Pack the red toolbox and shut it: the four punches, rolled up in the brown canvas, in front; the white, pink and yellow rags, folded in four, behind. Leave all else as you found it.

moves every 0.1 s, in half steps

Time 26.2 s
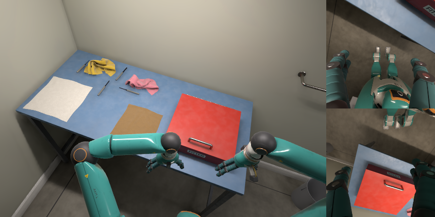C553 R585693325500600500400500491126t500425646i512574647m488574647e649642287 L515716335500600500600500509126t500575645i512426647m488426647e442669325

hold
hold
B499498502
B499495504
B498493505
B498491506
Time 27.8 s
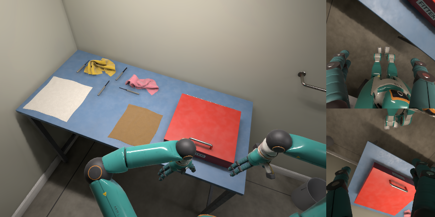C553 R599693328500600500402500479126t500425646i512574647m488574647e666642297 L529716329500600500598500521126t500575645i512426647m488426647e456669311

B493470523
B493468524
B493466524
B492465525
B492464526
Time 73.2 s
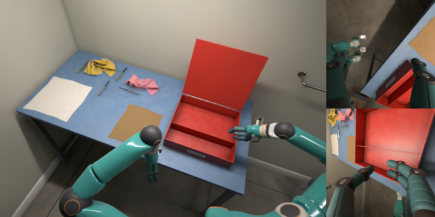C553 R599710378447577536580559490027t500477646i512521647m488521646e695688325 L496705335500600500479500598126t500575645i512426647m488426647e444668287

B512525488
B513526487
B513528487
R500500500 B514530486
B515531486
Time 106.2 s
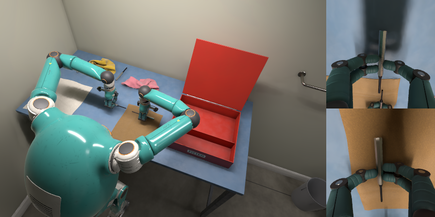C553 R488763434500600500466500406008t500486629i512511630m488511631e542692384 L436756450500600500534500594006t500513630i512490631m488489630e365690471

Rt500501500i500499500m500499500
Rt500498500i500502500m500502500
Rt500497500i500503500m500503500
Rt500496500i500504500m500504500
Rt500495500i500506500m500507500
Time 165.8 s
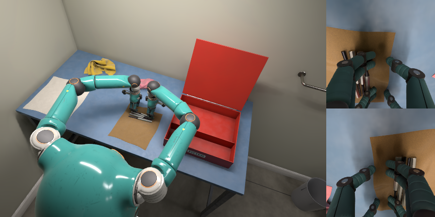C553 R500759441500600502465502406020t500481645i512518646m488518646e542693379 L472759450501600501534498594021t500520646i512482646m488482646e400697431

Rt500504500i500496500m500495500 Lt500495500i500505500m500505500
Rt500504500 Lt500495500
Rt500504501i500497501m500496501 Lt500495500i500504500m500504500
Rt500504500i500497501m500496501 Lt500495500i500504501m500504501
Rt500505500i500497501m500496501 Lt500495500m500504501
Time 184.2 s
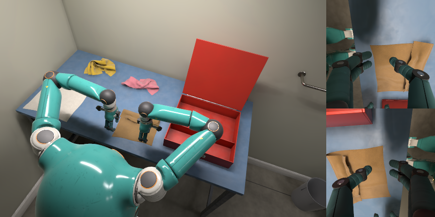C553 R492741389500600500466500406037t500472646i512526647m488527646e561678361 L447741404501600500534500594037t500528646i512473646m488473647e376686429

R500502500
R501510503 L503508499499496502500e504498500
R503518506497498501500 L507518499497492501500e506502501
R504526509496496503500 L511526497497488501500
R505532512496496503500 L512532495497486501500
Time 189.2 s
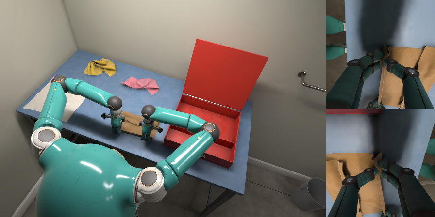C553 R493756394498600494470494405000t500490645i512503646m488503646e560687364 L451755403498600494520506598000t500510645i512497646m488497646e382694431

R501474507495500502500 L501466512
R502476513495502502500 L503470515496502503500
R503476515 L504472518495504502500
R503476515497500501500 L505472521
R505478516496500500500 L505472521497502501500
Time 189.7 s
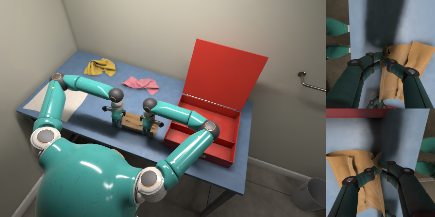C553 R494749397496599491469490405000t500490645i512503646m488503646e560684364 L452746408497599490522510597000t500510645i512497646m488497646e381690431

R507480517 L507474522
R507482517497500501500 L508476523497502501500
R506482519 L507476524
R506482519497502501500 L507476524499502502500
R506482519497502501500 L507478524499502502500
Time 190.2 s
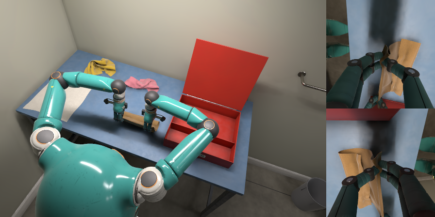C553 R495743402496599488469487406000t500490645i512503646m488503646e558682365 L454739414495599488524512596000t500510645i512497646m488497646e383687430

R507482522497500501500 L509480525497502501500
R507486524 L507482529
R509488525497500501500 L509486530498502499500
R509490525 L511488531
R509492525 L512490533497502501500
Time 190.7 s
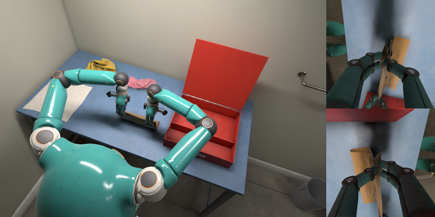C553 R497739408495599486469485406000t500490645i512503646m488503646e556681367 L457735421495599486525514596000t500510645i512497646m488497646e385686430

R509494525497502501500 L512490533
R508496527 L510492532
R508496527 L510492532500502500500
R508496527498500499500 L512496533497502501500
R508500527497500501500 L512500533497502501500
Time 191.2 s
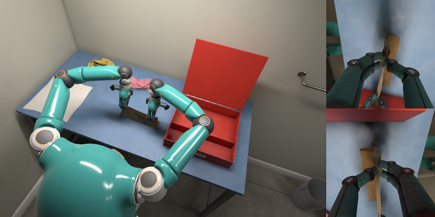C553 R500738415494598484468483407000t500490645i512503646m488503646e553681370 L460733430494599484527517595000t500510645i512497646m488497646e390685431

R508502527497500501500 L512504533
R508504527 L512506533498502499500
R508506527498500499500 L510508532497502501500
R509508525497502501500 L510510532
R509508525 L512510533500502500500
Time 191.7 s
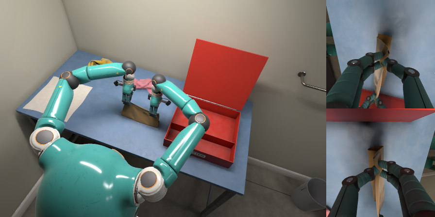C553 R502739423493598481468480408000t500490645i512503646m488503646e549683373 L463735439493598482528519594000t500510645i512497646m488497646e395687431

R509510525497500501500 L511512531498502499500
R507514524497500501500 L509516530497502501500
R506516523 L508522527
R507518522497500501500 L509524525498502499500
R505520521 L507526524498502499500
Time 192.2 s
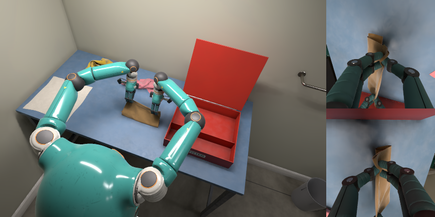C553 R504743429492597479468477408000t500490645i512503646m488503646e545686376 L465739447493598480530521593000t500510645i512497646m488497646e401689430

R506520519 L507526524
R506520519500502500500 L507526522499502502500
R506522519497502501500 L506528519497502501500
R503526515 L505530516497502501500
R502526513497500501500 L503532515498502499500
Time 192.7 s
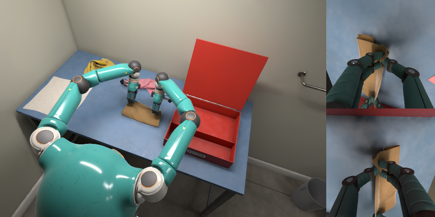C553 R506749434491597477467475409000t500490645i512503646m488503646e541690379 L467747453491597478531524592000t500510645i512497646m488497646e406693430

R502524510496500503500 L502530513498502499500
R502520510497502501500 L502528510497502501500
R501516507497502501500 L502522508
R502514505 L502516505
R501508503 L501508503500502500500
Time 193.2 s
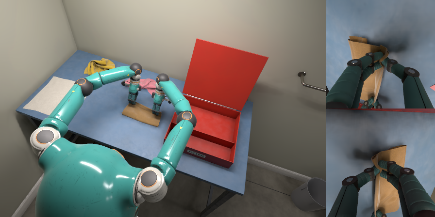C553 R506754436490596474466472410000t500490645i512503646m488503646e538693381 L467754455491597476533525591000t500510645i512497646m488497646e409697429

hold
L500500500500500500500
hold
Ri500489495m500490495 L500502500
Rt500508496i500495497m500496497 Lt500491496i500504497m500504497
Rt500498499i500507499m500508499 Lt500502499i500493499m500493499
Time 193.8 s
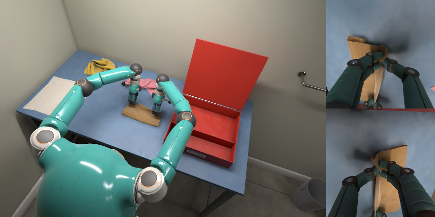C553 R506754436490596474467472410000t500490645i512504646m488503646e538693381 L467754455491597476533526591000t500510645i512497646m488497646e410697429

Rt500490501i500515501m500515501 Lt500509500i500485500m500485500
Rt500488501i500515500m500516501 Lt500511501i500485501m500484501
Rt500491501i500511501m500511501
Rt500497500i500504500m500505500 Lm500495501
Rm500501500 Lt500501500i500499500m500499500
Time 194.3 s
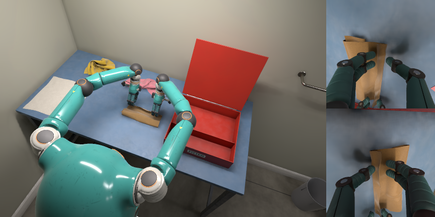C553 R506754436490596474467472410023t500479645i512519646m488519646e538693381 L467754455491597476533526591022t500520645i512481647m488481647e410697429

hold
hold
hold
hold
R502494508501498498500t500491500i500509500m500509500 L503494511501500498500t500509500i500491500m500491500
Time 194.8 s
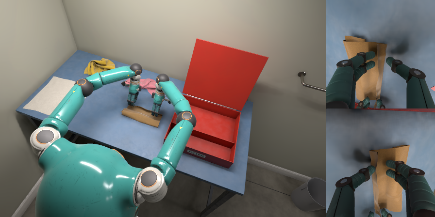C553 R506754436490596474467473410023t500479645i512519646m488520646e538693381 L467754455491597476533526591023t500521645i512480647m488481647e410697429

R504488518504498497500t500482500i500518500m500518500 L506486519505500496500t500517500i500483500m500483500
R505478521508500498500t500476500i500524500m500524500 L508472515509500496500t500524500i500476500m500476500
R503468515512500495500t500479500i500522500m500522500 L506462510514498494500t500522500i500478500m500478500
R499460506514500494500 L502456496516498495500t500514500
R492462494514500494500 L497460480514500496500
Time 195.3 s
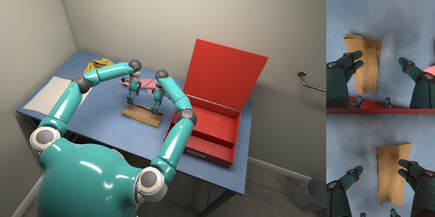C553 R507747440494598483466482407078t500452645i512547647m488547647e538689381 L469745457495599487534514593079t500549646i512453647m488453647e407692429

R487468482514500496500 L495470468511500497500
R481478472511500497500t500499500 L492482460508500498500
R479486466509500496500e527478478 L490488454506500497500
R479488464508500498500 L489490453505500496500
R480488462508500498500 L489490453505500498500
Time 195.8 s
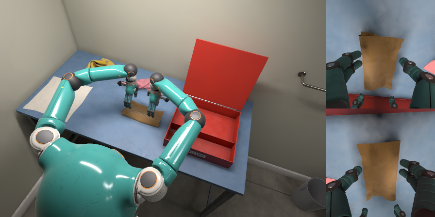C553 R501741432498600494466493406081t500450645i512548647m488549647e545682376 L466741446498600494534506594081t500550646i512452647m488452647e396689431

R480490462505500498500 L490492454505500498500e475486500
R481490467505500498500 L491490457505500498500
R484492471505500498500 L491492461504500497500
R485494476505500498500 L494494469503500499500
R489494483 L495496479503500499500
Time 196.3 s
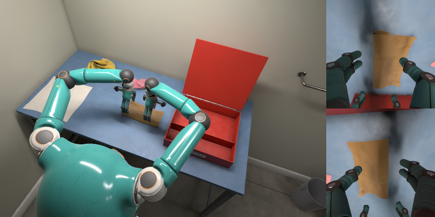C553 R497739424500600499466499406081t500450645i512548647m488549647e550680372 L465739436500600499534501594081t500550646i512452647m488452647e391686431

R494496490 L497496489
R497500496500500500500
hold
hold
R499508502t500504500i500496500m500496500 L503510499t500495500i500504500m500504500
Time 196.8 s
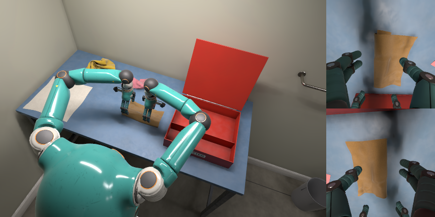C553 R496739423500600499466500406081t500451645i512548647m488549647e550679372 L464739435500600500534500594081t500550646i512452647m488452647e390686431

R499518502t500505500i500495500m500495500 L505520498t500494500m500505500
R498526504i500495500m500495500 L506528501i500505500
R497530505t500503500i500495500m500495500 L508530502i500505500m500505500
R495534504 L507534499
R495534504t500503500 L507536499t500501500i500500499m500501500
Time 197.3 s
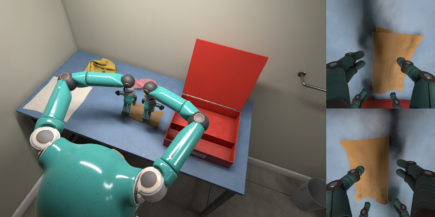C553 R495747424500600499466499406069t500456645i512542647m488542647e549683373 L466747435500600500534500594069t500544646i512458647m488458647e391690431

R495534504t500504500i500497500m500497500 L507534499t500495500i500503500m500503500
R496532503502500501500t500501500i500499500m500499500 L509532500t500498500i500501500m500501500
R498526504 L506526501t500494500i500505500m500505500
R499518502i500501500 L503518499t500501500i500499500m500499500
L503510499500502500500t500501500i500499500m500499500
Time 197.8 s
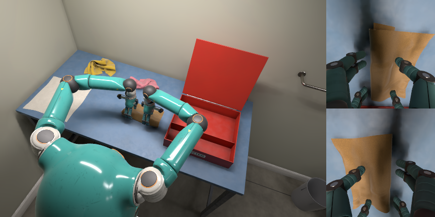C553 R495754425500600500466500406066t500458645i512540647m488540647e549687374 L468754435500600500534500594063t500541646i512460646m488461647e393694431

hold
L500500500
hold
R499502502
R499508502 L500506500
R499514502 L500512500
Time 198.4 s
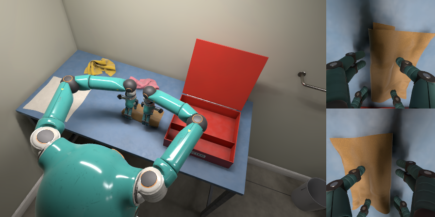C553 R495755425500600500466500406066t500458645i512541647m488540647e548688374 L468755435500600500535500594065t500542646i512459646m488460647e393694431

R501516503 L502516501
R501516503 L501516503500498500500
R500518500 L499516502
R500516500 L500516500
R500510500
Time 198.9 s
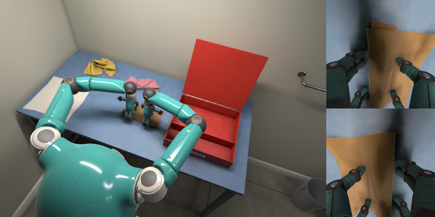C553 R495759426500600500466500406066t500458645i512541647m488540647e548690375 L468759435500600500534501594065t500542646i512459646m488460647e393697431

hold
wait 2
Rt500505500i500495500m500495500 Lt500495500i500505500m500505500
hold
Rt500505500i500495500m500495500 Lt500495500i500505500m500505500
Rt500505500i500495500m500495500 Lt500495500i500505500m500505500
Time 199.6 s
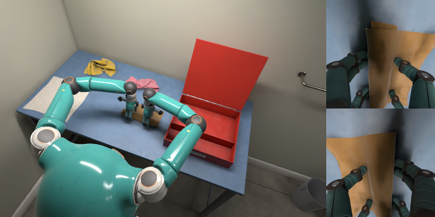C553 R495759426500600500466500406057t500462645i512537647m488536647e548690375 L468759435500600500534500594056t500537646i512464647m488464647e393697431

Rt500505500i500495500m500495500 Lt500495500i500505500m500505500
Rt500505500i500495500m500495500 Lt500495500i500505500m500505500
Rt500505500i500495500m500495500 Lt500495500i500505500m500505500
Rt500505500i500495500m500495500 Lt500495500i500505500m500505500
Rt500505500i500495500m500495500 Lt500494500i500505500m500505500
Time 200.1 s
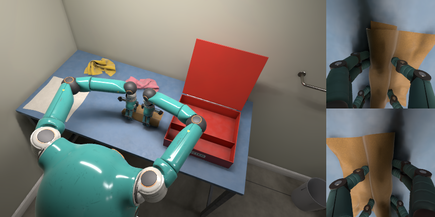C553 R495759426500600500466500406047t500467646i512531647m488532647e548690375 L468759435500600500534500594044t500531646i512469647m488470647e393697431

Rt500501500i500494500m500494500 Li500505500m500506500
Lt500494500i500506500
Ri500494499m500493499 Lt500499499m500507499
Rt500502499i500493499m500493499 Li500506499m500507499
Rt500502499 Li500507499m500507499
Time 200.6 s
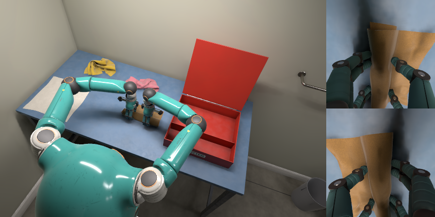C553 R495759426500600500466500406048t500464646i512529647m488529647e548690375 L468759435500600500534500594041t500532646i512473647m488473647e393697431

Rt500501499m500493499 Lt500498499m500507499
Rt500501499i500494499 Lt500499499i500506499
Rt500501500i500494500m500494500 Li500506500m500507500
Rt500501500i500494500m500494500 Lt500499500
Rt500501500i500494499m500494499 Lt500499500i500506500m500507500
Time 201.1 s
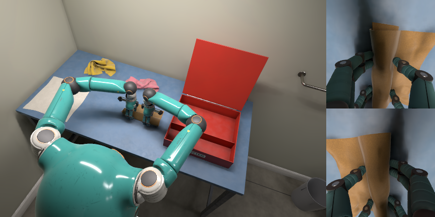C553 R495759426500600500466500406048t500460646i512525648m488525648e548690375 L468759435500600500534500594041t500535646i512478647m488478648e393697431

Rt500501500i500493499m500493499 Lt500499500i500507499m500508499
Rt500501500i500493499m500493499 Li500507499m500509499
Rt500500499i500493499m500493499 Lt500499499i500507499m500504498
Ri500493499m500493499 Lt500499499i500507499
Rt500501500i500493499m500493499 Lt500499500i500507499m500502499
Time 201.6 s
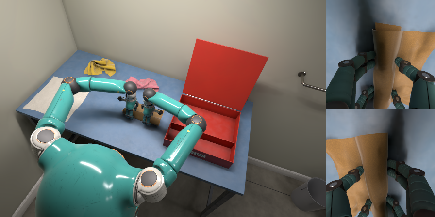C553 R495759426500600500466500406048t500456645i512521647m488521647e548690375 L468759435500600500534500594040t500539646i512482648m488482647e393697431

Rt500501500i500493499m500493499 Lt500499500i500502499
Rt500501500 Lt500494499i500506498m500504499
Rt500501500i500493499m500493499 Lt500488498i500509496m500508497
Rt500501500 Lt500484497i500512495m500510496
Rt500501500i500493499m500498499
Rt500502500i500497499m500498499
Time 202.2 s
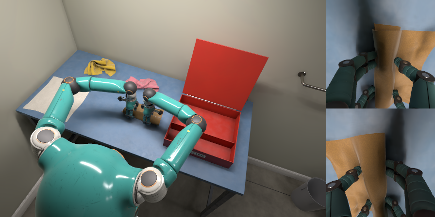C553 R495759426500600500466500406050t500451645i512518648m488518647e548690375 L468759435500600500534500594035t500537645i512485646m488485646e393697431

Rt500508500i500494498m500494498 Lt500488498i500509497m500508498
Rt500514500i500490496m500490497 Lt500491499i500508498m500506499
Rt500518499i500487495m500487496 Lt500491499i500509498m500507499
Rt500516499 Lt500490499m500508498
Rt500514499i500490497m500489497 Lt500490499i500509498m500507498
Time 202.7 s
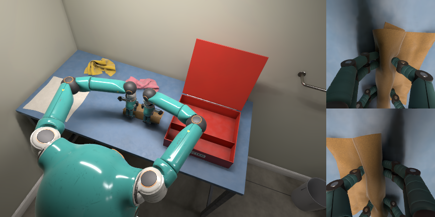C553 R495759426500600500466500406032t500461645i512510645m488511645e548690375 L468758435501600501534499594026t500532645i512488646m488490645e393696431

Rt500511499i500491498m500490498 Lt500488498i500510497m500507498
Rt500511498i500491498
R499500502t500511498i500491498m500490497 Lm500507498
Rt500511498i500491498m500490497 Li500511496
Rt500512498m500489496 Lm500507497
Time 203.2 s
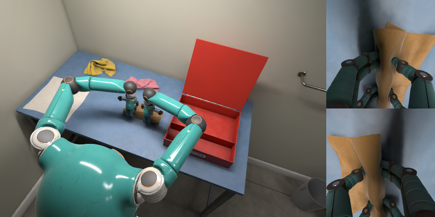C553 R495759426500600500466500406025t500464645i512505645m488508646e548690375 L468758435500600500534500594026t500532645i512488646m488491646e393696431

Ri500491497 Lt500487497
Rt500512498m500489496
Rt500509498i500492497m500491497 Lt500491499i500509498m500505499
Rt500508499i500493498m500492498 Lt500493499m500505499
Rm500492498 Li500507498m500506499
